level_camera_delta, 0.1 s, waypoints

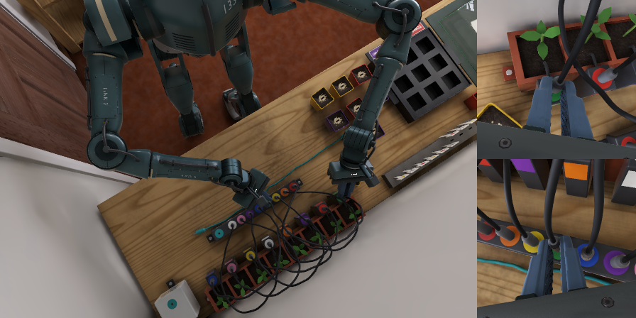R 110 975 17, 54 77 -35, -54 0 -84, 10. L 339 932 36, 7 76 -65, -99 -2 -12, 11. Base. Camera 1040, 2 99 15, 100 -2 0

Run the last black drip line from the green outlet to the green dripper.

R500508500500500500490 L500508500500500500489 B500500500
